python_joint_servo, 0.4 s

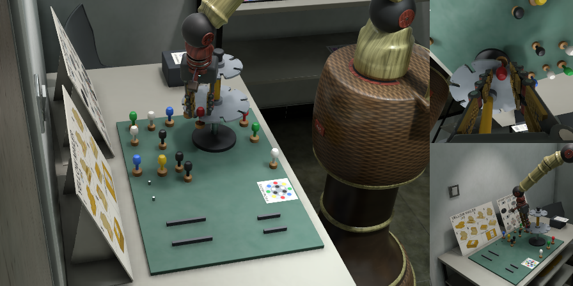R joints -9 20 32 82 -15 55 134, 599 31 170, -12 -23 -97, 90 -43 -1, 34. Torso joints 256. Base. Camera 1055 1434 1146, -27 -76 -60, -95 31 4
arm.servo_j([-0.156, 0.347, 0.567, 1.432, -0.258, 0.962, 2.341])
arm.gripper.move(0.034)
torso.move(0.256)
base.move(0.000, 0.000, 0.000)

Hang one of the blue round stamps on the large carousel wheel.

arm.servo_j([-0.217, 0.435, 0.525, 1.329, -0.256, 1.013, 2.302])
